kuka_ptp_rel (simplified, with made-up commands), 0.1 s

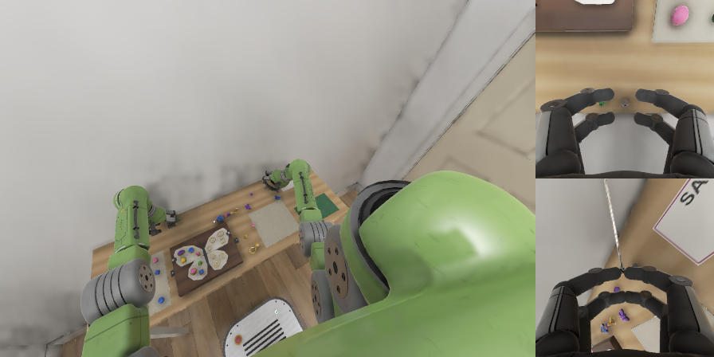R joints 28 -5 55 41 57 -83 135, 609 -338 62, 55 28 -79, -64 -47 -61, 3, tips 18 -12 131, 18 7 131, -18 6 130, -18 -6 130. L joints -1 19 53 14 30 -96 -62, 633 180 56, 9 -1 -100, 5 100 -1, 26, tips 18 21 131, 18 -21 131, -18 -21 131, -18 21 131. Torso joints 778. Base. Camera 102 -40 800, 56 -32 -76, -50 -87 0

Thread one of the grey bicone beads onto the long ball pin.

R: PTP_REL {A1 -0.82, A2 -2.28, A3 1.51, A4 -0.10, A5 2.21, A6 0.82, A7 -6.05}
R: GRIP(0.0)
L: PTP_REL {A1 0.03, A2 0.36, A3 -2.11, A4 1.89, A5 -0.06, A6 0.18, A7 0.46}
L: GRIP(25.6)
SET_torso({t1 1.8})
